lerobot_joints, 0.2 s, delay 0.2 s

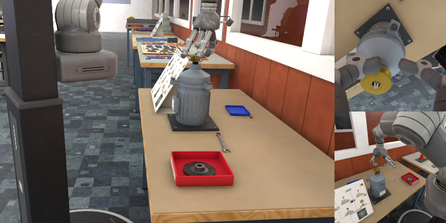R joints -51 54 -83 108 30 89 81, 561 -54 309, -1 0 -100, -92 -38 0, 24, tips 0 -25 158, 30 125 157, 0 23 161, -30 125 157. Torso joints 762. Base. Camera -317 -1035 488, 55 77 -31, 82 -57 4
{"j1.pos": -50.5, "j2.pos": 54.3, "j3.pos": -83.3, "j4.pos": 107.7, "j5.pos": 30.4, "j6.pos": 89.1, "j7.pos": 80.9, "grip.pos": 16, "thumb_x.pos": 0.0, "thumb_y.pos": -24.5, "thumb_z.pos": 158.2, "index_x.pos": 30.3, "index_y.pos": 124.5, "index_z.pos": 157.2, "middle_x.pos": 0.0, "middle_y.pos": 22.8, "middle_z.pos": 160.5, "ring_x.pos": -30.3, "ring_y.pos": 124.7, "ring_z.pos": 156.9, "t1.pos": 762.2, "forward.pos": 0.0, "left.pos": 0.0, "turn_left.pos": 0.0}

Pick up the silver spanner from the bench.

{"j1.pos": -41.1, "j2.pos": 47.6, "j3.pos": -71.9, "j4.pos": 108.1, "j5.pos": 29.2, "j6.pos": 76.6, "j7.pos": 47.2, "grip.pos": 16, "thumb_x.pos": 0.0, "thumb_y.pos": -24.7, "thumb_z.pos": 158.1, "index_x.pos": 30.3, "index_y.pos": 123.6, "index_z.pos": 157.3, "middle_x.pos": 0.0, "middle_y.pos": 22.9, "middle_z.pos": 160.5, "ring_x.pos": -30.3, "ring_y.pos": 125.0, "ring_z.pos": 156.5, "t1.pos": 762.3, "forward.pos": 0.0, "left.pos": 0.0, "turn_left.pos": 0.0}
